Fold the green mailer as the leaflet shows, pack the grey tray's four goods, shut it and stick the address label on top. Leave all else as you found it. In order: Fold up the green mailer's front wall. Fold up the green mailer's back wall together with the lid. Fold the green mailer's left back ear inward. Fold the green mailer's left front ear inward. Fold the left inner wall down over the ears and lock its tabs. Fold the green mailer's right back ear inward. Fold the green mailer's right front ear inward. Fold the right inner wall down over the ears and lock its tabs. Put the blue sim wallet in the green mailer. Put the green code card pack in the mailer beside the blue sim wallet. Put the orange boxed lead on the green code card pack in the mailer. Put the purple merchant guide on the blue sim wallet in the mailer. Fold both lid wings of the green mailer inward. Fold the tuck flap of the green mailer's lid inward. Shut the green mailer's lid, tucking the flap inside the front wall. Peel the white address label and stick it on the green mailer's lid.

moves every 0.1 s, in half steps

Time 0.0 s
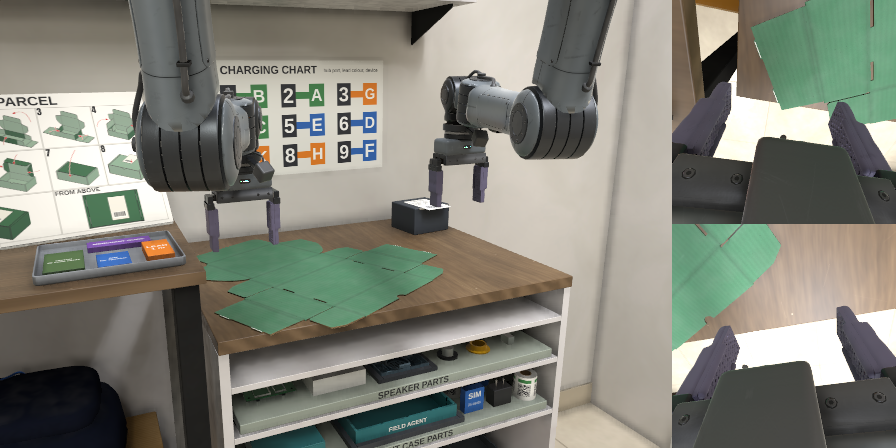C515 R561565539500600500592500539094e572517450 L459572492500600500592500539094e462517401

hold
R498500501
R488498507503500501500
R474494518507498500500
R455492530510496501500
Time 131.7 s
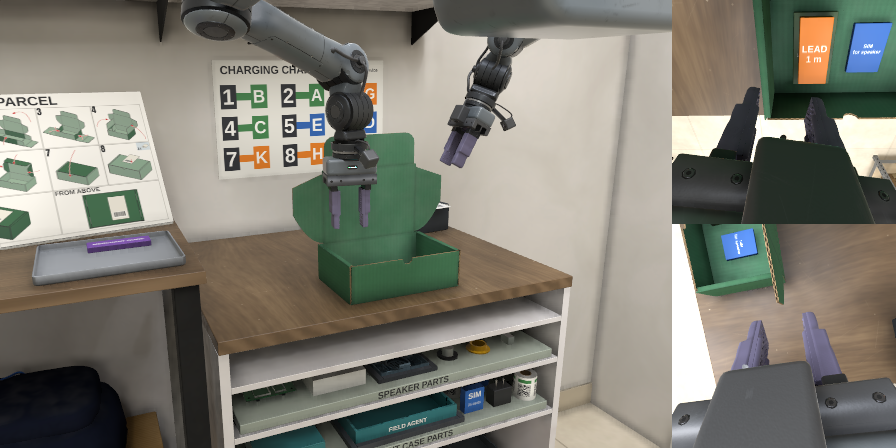C515 R564550571457588481461501592035e649453546 L503570518500600501599500516042e457474471

L412460459498538501500e431456451
L407472458497538499497e435456446
L404476460497538499500
L400480462500538500497
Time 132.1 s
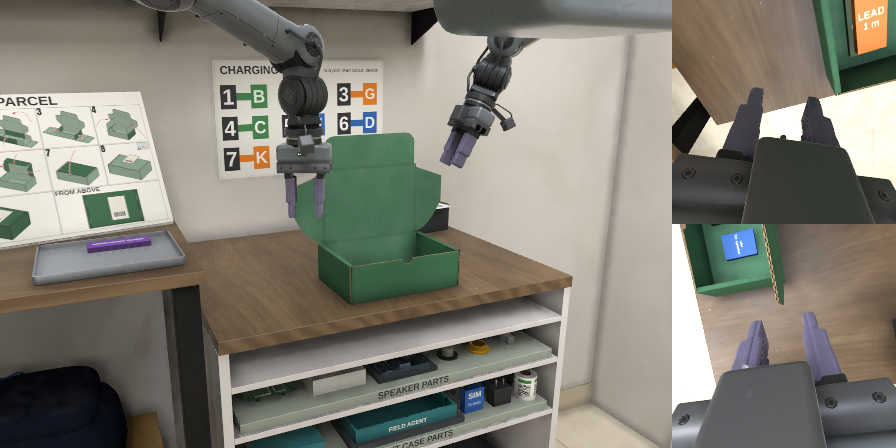C515 R564550571457588481461501592035e649453546 L482563509500600500599500487036e442465459

L402486468500536500500
L397494473500536500497
L396498479500538500500
L394502480498538501497e476478456
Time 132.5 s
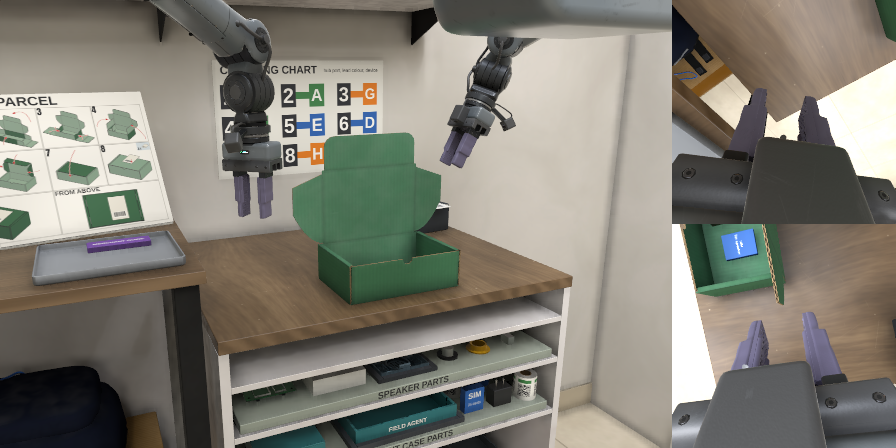C515 R564550571457588481461501592035e649453546 L459562504500600500592500460030e433460445

L394504482500538500500e481480465
L395504484500538500497e484484465
L394504482501538502500e486490469
L394504482501538502497e489490478
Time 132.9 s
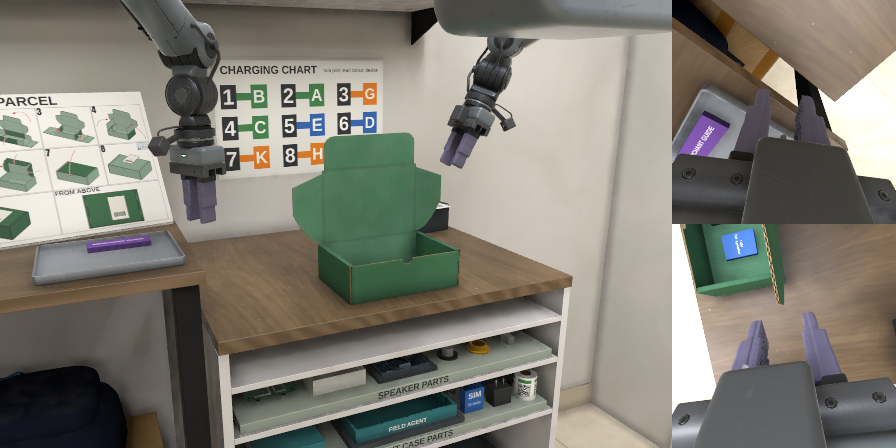C515 R564550571457588481461501592035e649453546 L436563500500600500576500435024e429457438

L394504482500538500500
L395502484500538500497
L393504481501538502500
L394504482501538502497
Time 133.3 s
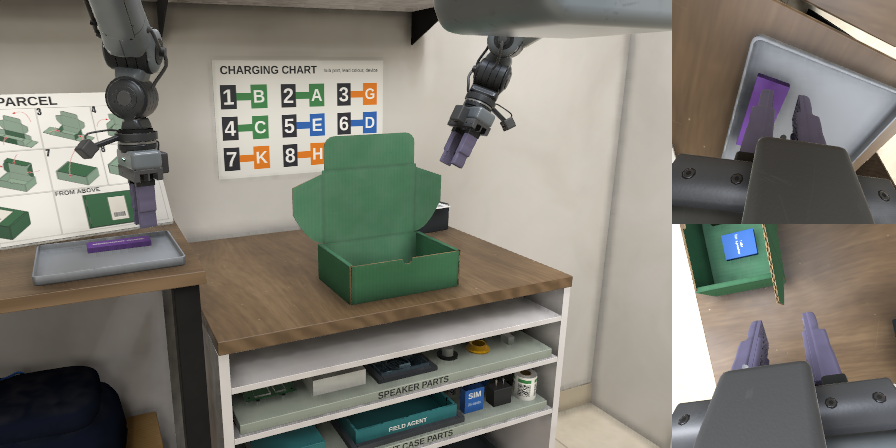C515 R564550571457588481461501592035e648452546 L412564496500600500555500416018e428456435

L401504483498536501500
L441502491500522500497
L483500499501508502500
L500502500501502502497
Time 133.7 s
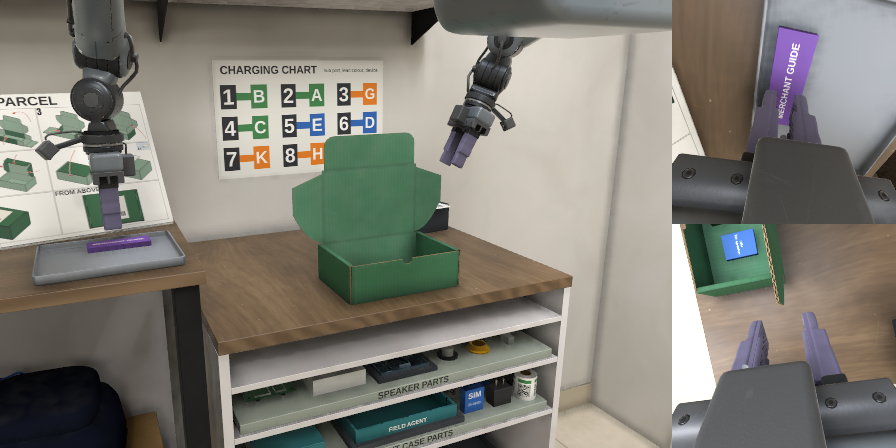C515 R564550571457588481461501592035e648452546 L401564495500600500542500409012e429456437

hold
L500500500500498500497
hold
L502500499498500501497
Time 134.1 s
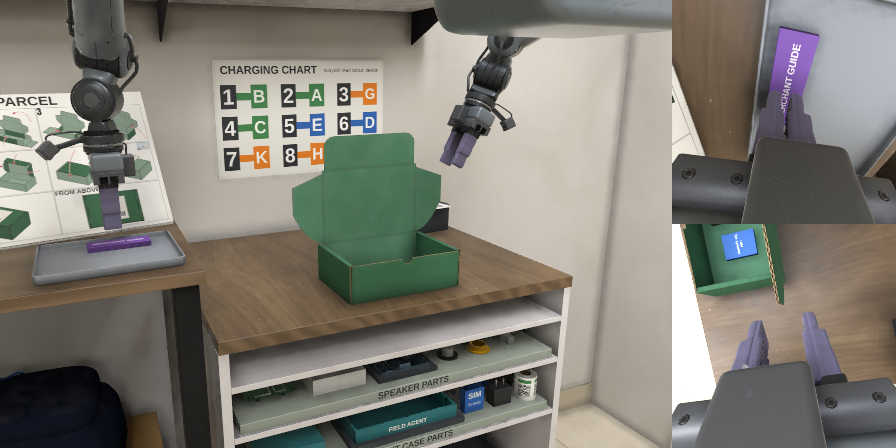C515 R564550571457588481461501592035e648452546 L401564495500600500543500410001e428456437

L502512499
L503528498500502500507
L505534497
L502526499
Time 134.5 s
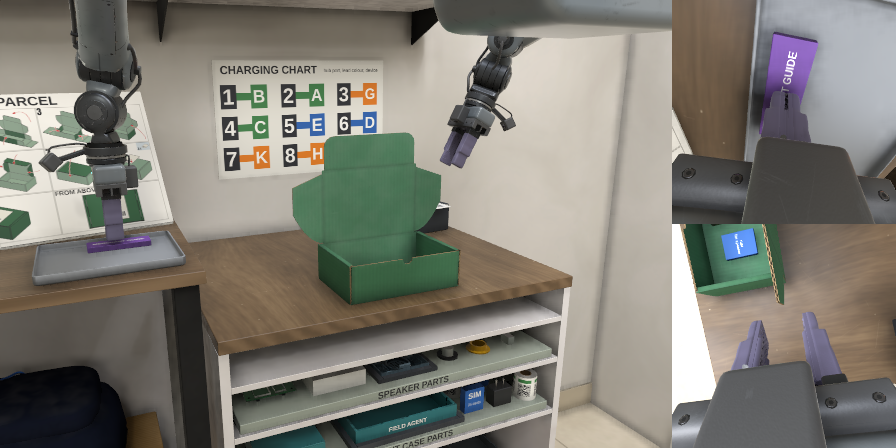C515 R564550571457588481461501592035e648452546 L402570494500600500542500409004e429459438

L502516496e501502502
L506506487
L507500484
L505496490500500500540
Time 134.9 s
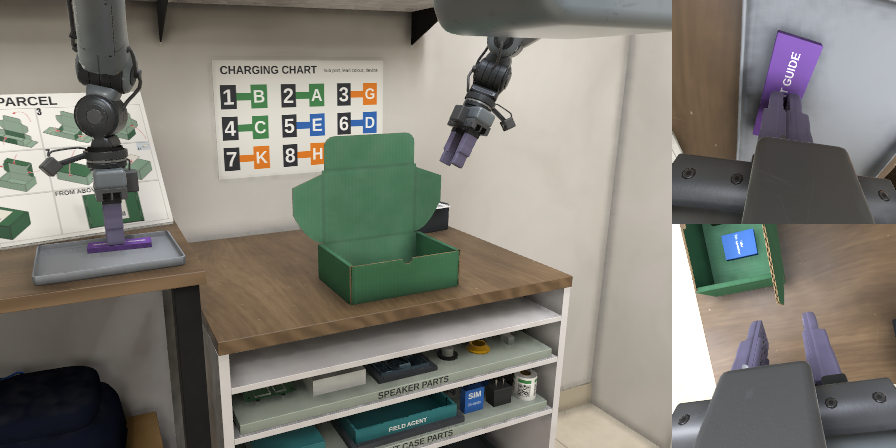C515 R564550571457588481461501592035e648453546 L403570492500600500542500409011e429459436

L502488499500500500540
L498480501500500500527
L498484501
hold
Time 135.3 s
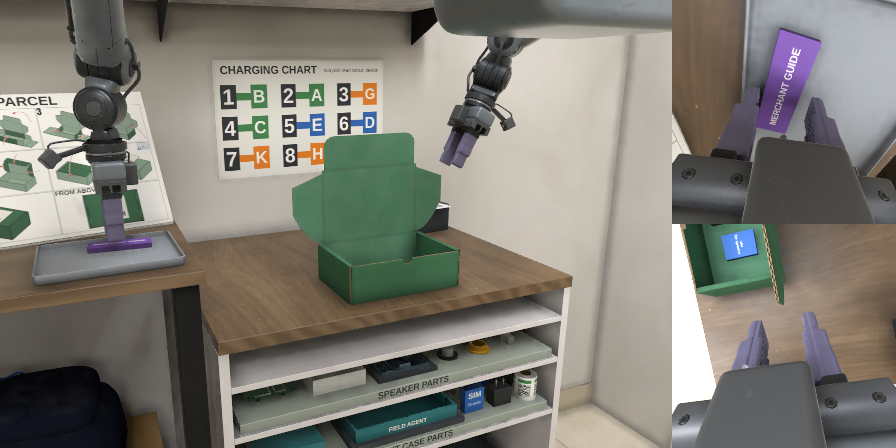C515 R564550571457588481461501592035e648453546 L403567492500600500542500409045e428457435

hold
L500500500500502500497
L499504503500510500496
L500510504499518498500
L502518503499514498500
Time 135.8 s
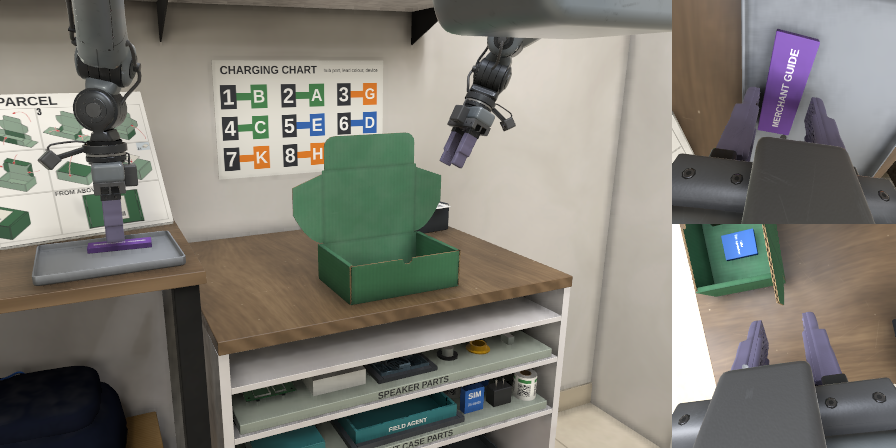C515 R564550571457588481461501592035e648453546 L403568493500600500535500406043e428457436

L501522502e504524502
L500518500
L499512498
hold
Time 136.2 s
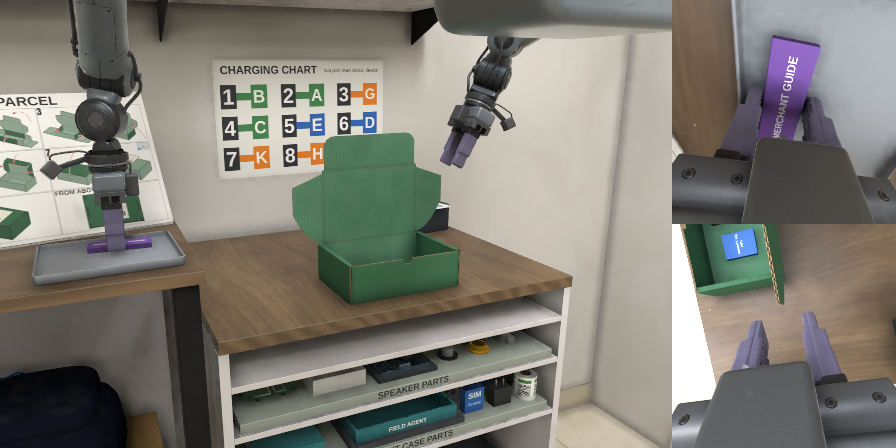C515 R564550571457588481461501592035e648453546 L403572493500600500533500406041e429461437

hold
L500500500500500500497
L500500500501500502496
hold
L500500500500500500500
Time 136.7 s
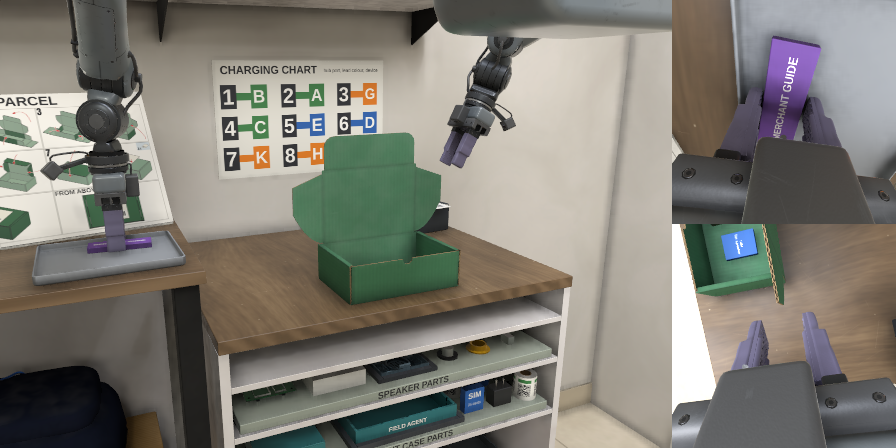C515 R564550571457588481461501592035e648453546 L403572493500600500533500406039e429461437

hold
L500500500500500500497
L500500500
hold
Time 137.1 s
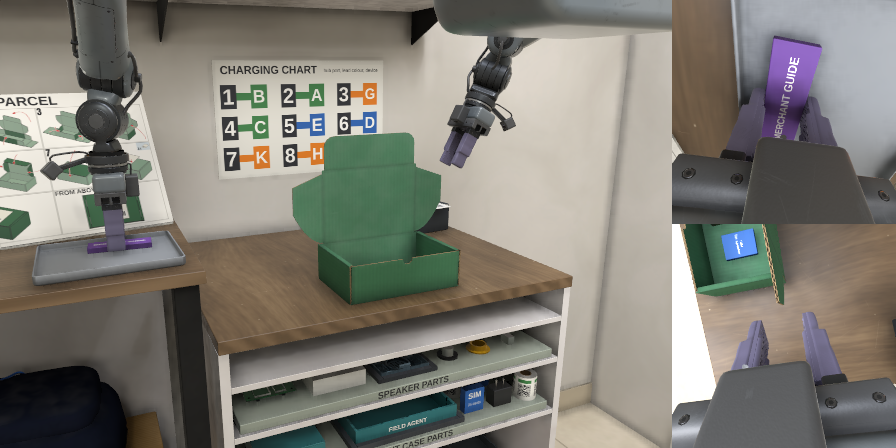C515 R564550571457588481461501592035e648453546 L403572493500600500533500406035e429461437

hold
hold
L511462503500496500500
L526430505500492500500
L554446512500480500500
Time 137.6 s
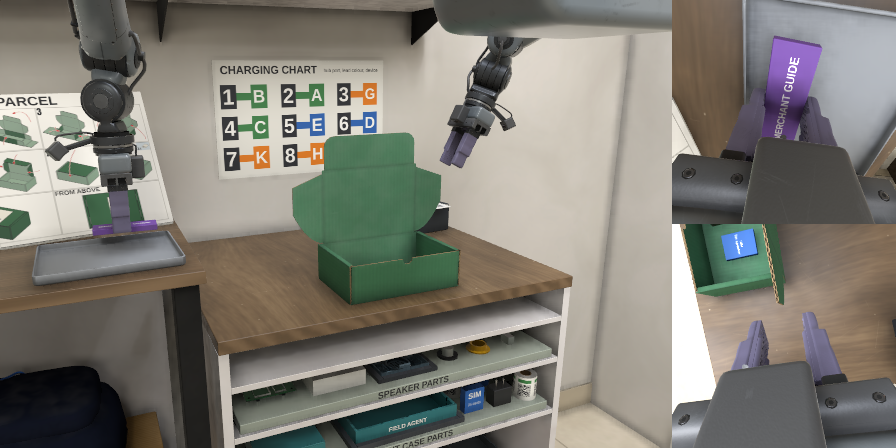C515 R564550571457588481461501592035e649453546 L407563494499600500538501408035e427457434

L585482517499468498500
L602500518499464498500e501502502
L602500518500464500500e503500512
L598500520500464500500
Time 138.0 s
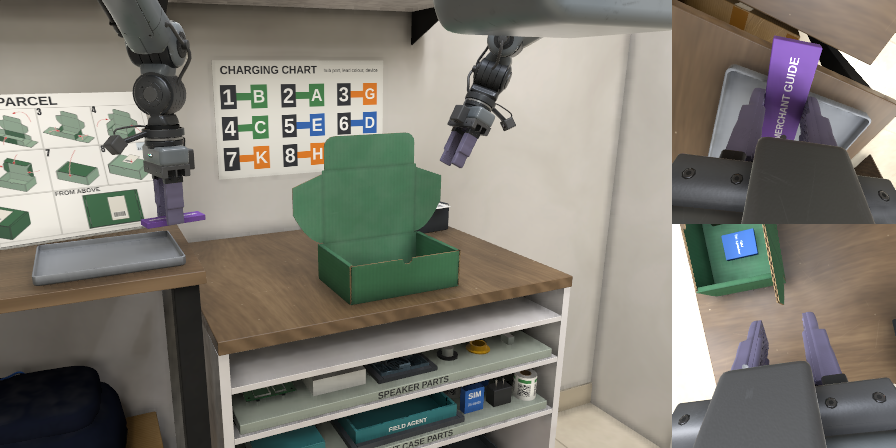C515 R564550571457588481461501592035e648452546 L429562498500600500561500421035e427456433

L600502519500464500500
L603500520499464498500
L601500521499464498500
L600500519500462500500
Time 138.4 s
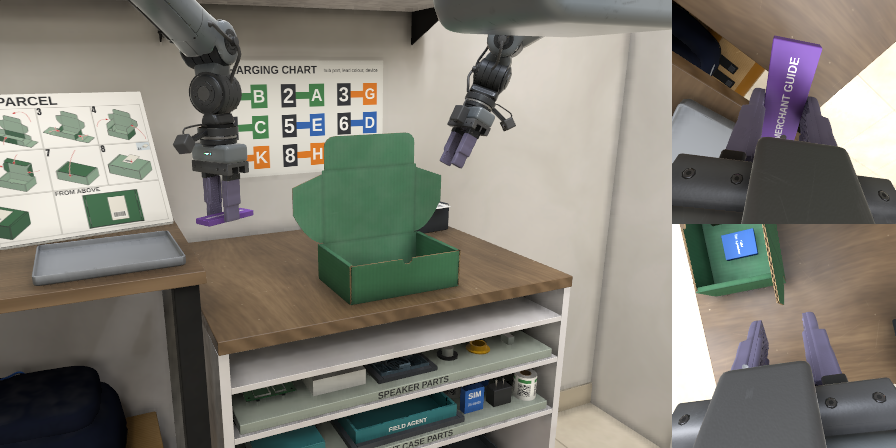C515 R564550571457588481461501592035e648452546 L451562502500600500581500441035e430459439

L600500519500462500500e519514540
L598502520499464498500e524514548
L598504523499464498500e530518554
L595508527500464500500e537522557
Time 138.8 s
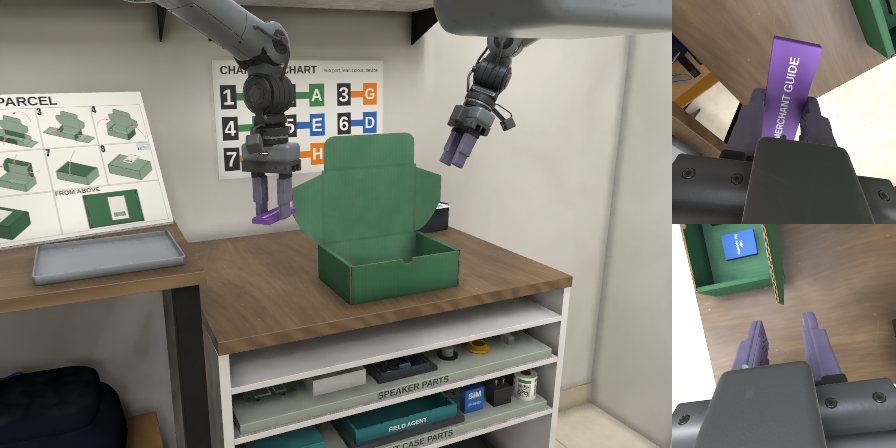C515 R564550571457588481461501592035e648453546 L473563506500600500594500466035e435463450

L594514532500464500500e545530559
L592524536500462500500e551530561
L589528540500462500500
L587530543500464500500
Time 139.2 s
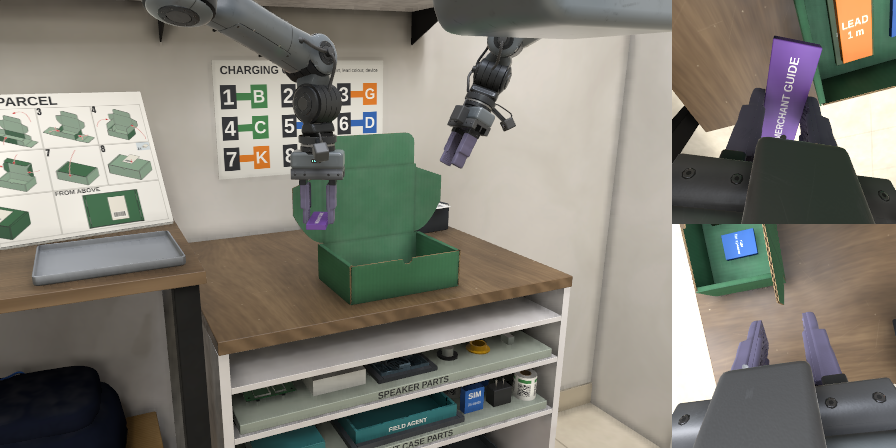C515 R564550571457588481461501592035e648453546 L493568515500600499600500494035e447470463

L587530543500464500500
L589528542502464499500
L589530542502464499500
L587530543500464500500
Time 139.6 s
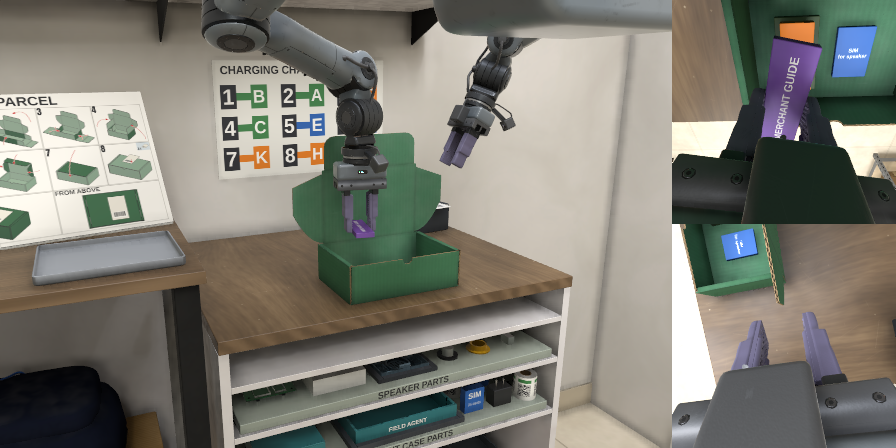C515 R564550571457588481461501592035e648453546 L513575524500600500598500522035e463478474

L586532542500466500500e590526541
L578546537500474500500e592526533
L566562532501482502500
L551578523
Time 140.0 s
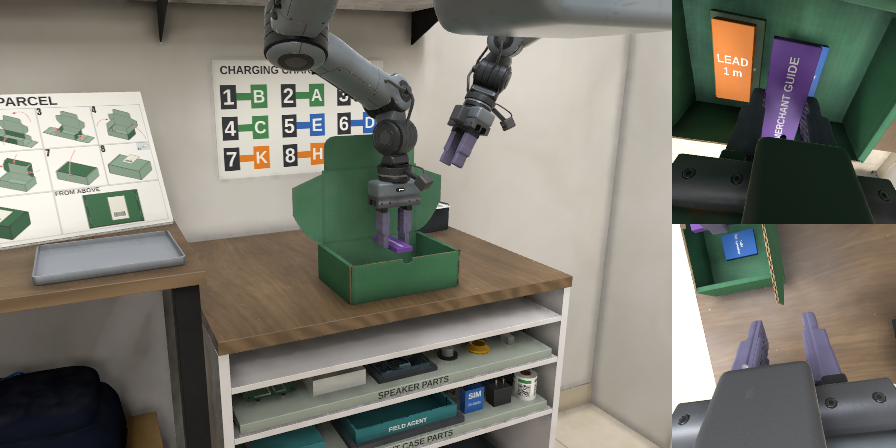C515 R564550571457588481461501592035e648452546 L530587532500600499592500539035e485485481

L534586514502498499500
L513574506
L501556502503502501509
L498530501
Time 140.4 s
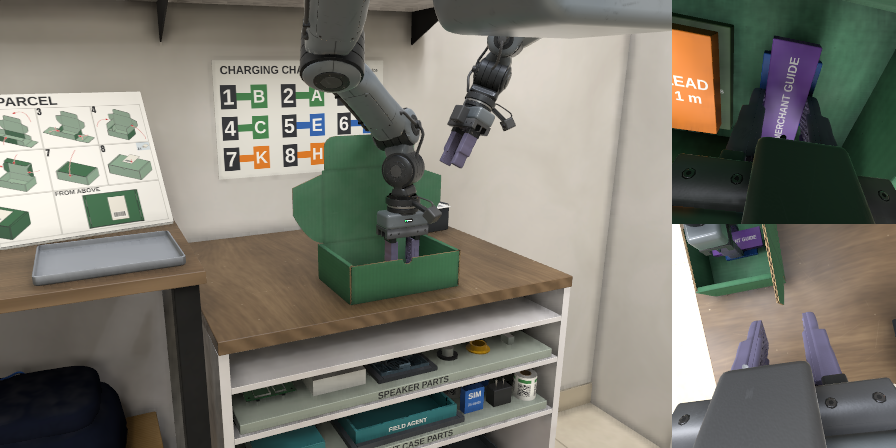C515 R564550571457588481461501592035e648452546 L533600533500600500592500539035e498493480

L500510500500500500500
L498500501
hold
hold
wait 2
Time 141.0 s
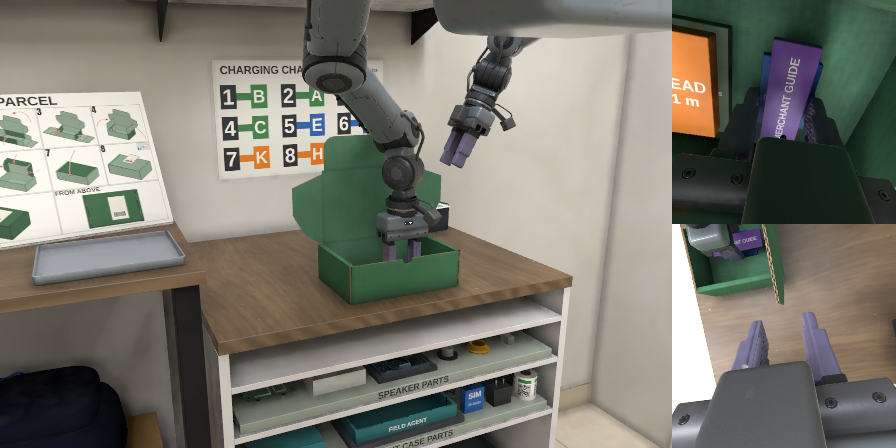C515 R564550571457588481461501592035e648452546 L533602533500600500592500539044e499494480

R500500500519462508500 L499454498
R500500500535424516500 L497410495500502500497e433456512
R498500501542412519500 L483406491500510500500e429450510
R500500500543412521500 L475424485500520500500
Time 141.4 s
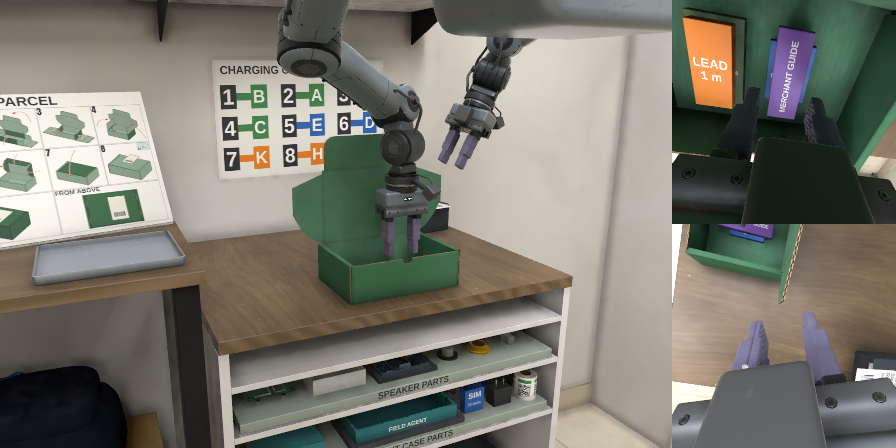C515 R564550571457588480426478564035e647450546 L531587532500600500593500536044e488486482

R501500497543412521500 L465440481500528500500
R500500500542412519500 L457454479500534500497
R498500501542412519500e498504501 L453460479499538498500
R500500500543412521500 L452460478499538498497
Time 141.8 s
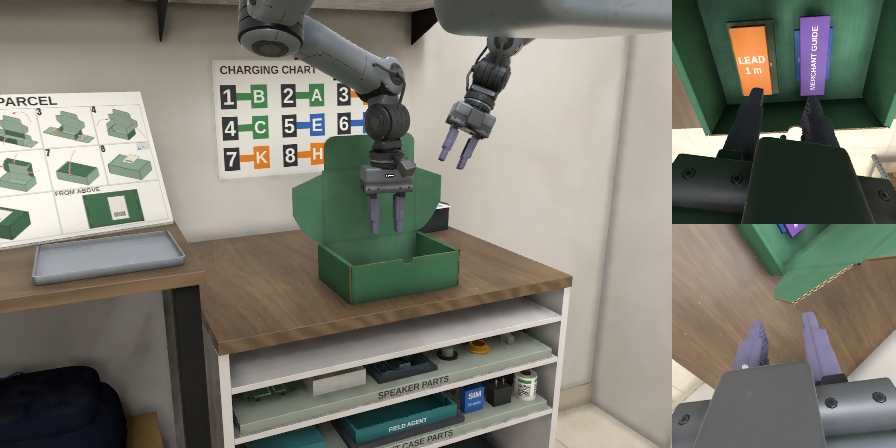C515 R564550571457588480411456494035e646449546 L522576528501600501599499512038e474479480

R502502499543412521500 L452462478502538499500
R500498500543410521500e501500502 L453462479502538499500
R500500500543412521500 L453462479500538500500
R500502500543412521500e503504501 L452462478500538500500
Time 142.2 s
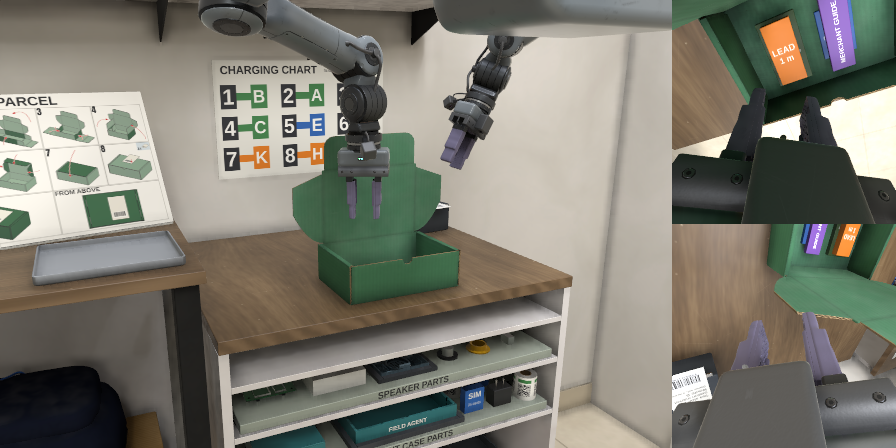C515 R564550571457588480445457428035e647449546 L512567523501600502598499482035e461472475

R500500500544412518500 L452462478500538500500e452462475
R500500500544412518500e500502500 L450460479502536499500e453458472
R498498501543410521500 L453462484501536497500
R502502499539418518500e503502501 L452464487499538498500
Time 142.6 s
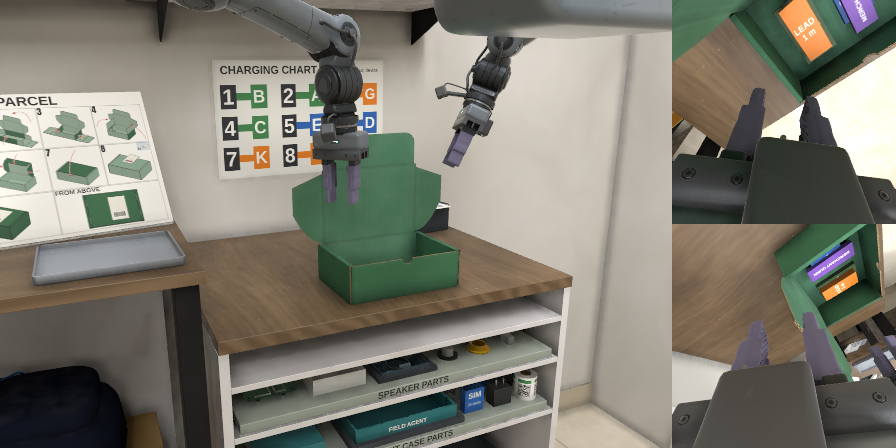C515 R564550571457588480511483402035e647449546 L501558519503600502589498455035e451463469

R496508498526448512500 L452466498500538500500
R491518493510480505500 L452470510502538499500
R489520493504494502500 L452472522502538499500
R490520492503496501500 L453474531500538500500
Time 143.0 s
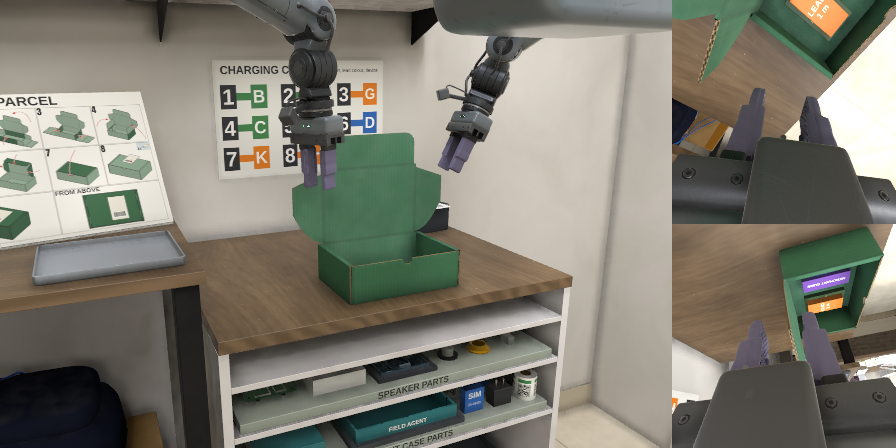C515 R562553570457588481535497406035e646450547 L490551520504600502572498431035e446457465

R491518493503498501500 L457482540500538500500
R491518493503498501500 L461488547502538499500
L466496553502538499500
R497504499 L474502553503534501500
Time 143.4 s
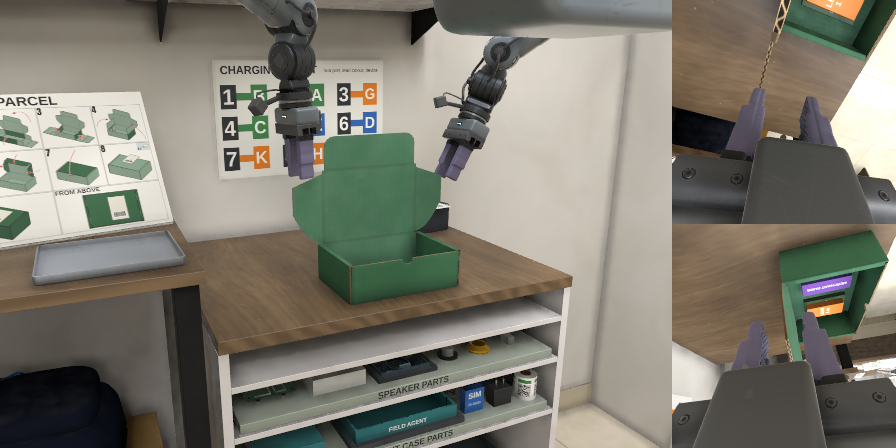C515 R560556569457588482537499407035e644452547 L481549530505600501549498413035e449453468

R501500502 L486504534503520501500
L495502510500508500500
hold
hold
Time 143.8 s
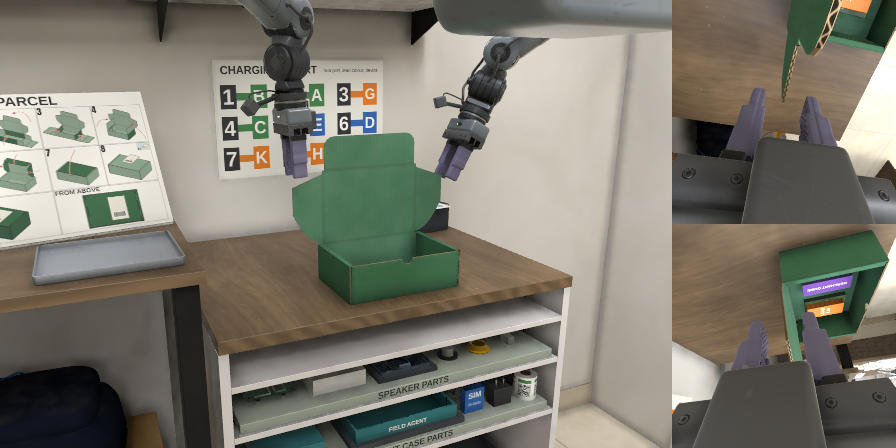C515 R561557569457588482537499407035e644452547 L479549535505600501540499408035e451453470

R486528497 L503528501
R473556490500500500479 L505554501501498502479
R473558486 L504558500e513528511
R480542491 L503544501e510516505
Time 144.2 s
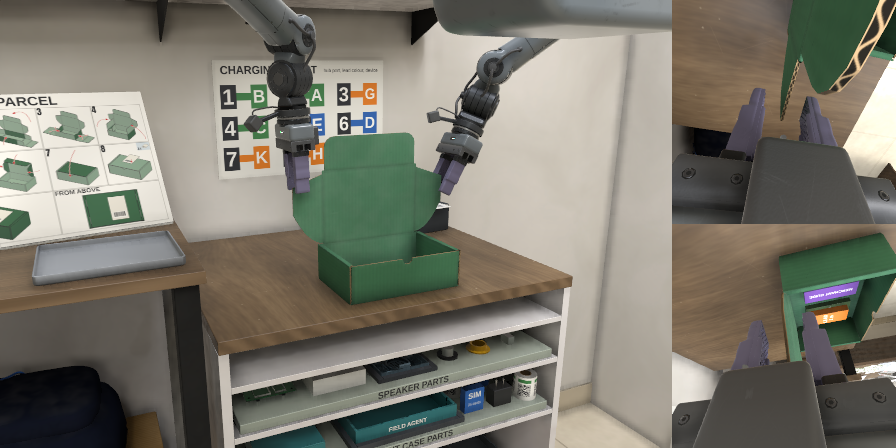C515 R556566567457588482537499407034e638457549 L480558535505600501541499409030e453458472

R489522497 L503524501e506514506
L500508500e501508502
Le499500498
R500498500501500502486 L500498500500500500486
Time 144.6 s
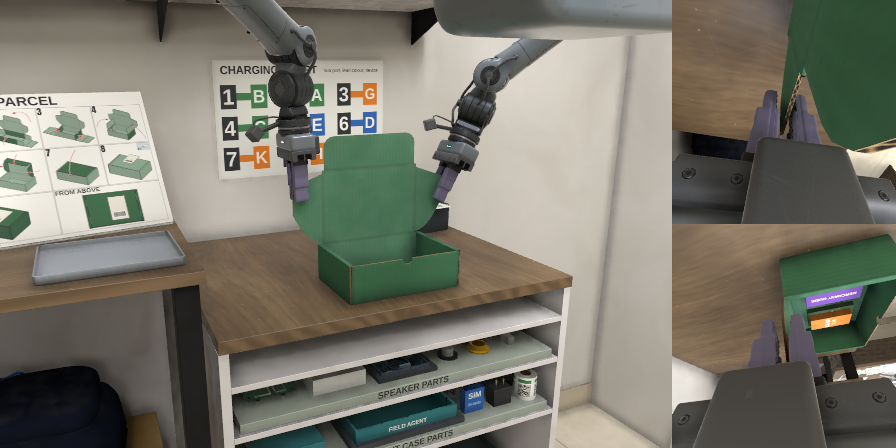C515 R555568567457588482537499407014e636459549 L481561535505600501541499409014e454459472

R500500500
hold
hold
R502502499500502500500 L502502499500498500500
R503502493500516500500 L503502493500484500500
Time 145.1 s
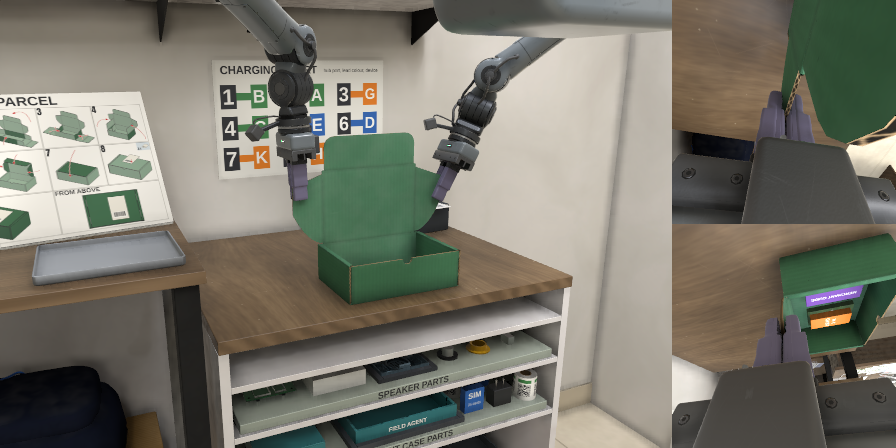C515 R555568567456588482537499407006e637459549 L481561535505600501541499409006e454459472

R504502488500532500500 L506502487500470500500
R506502482500538500500 L510502485500464500500
R505502481500538500500 L512502486500462500500
R503500482500538500500 L512500486499460498500
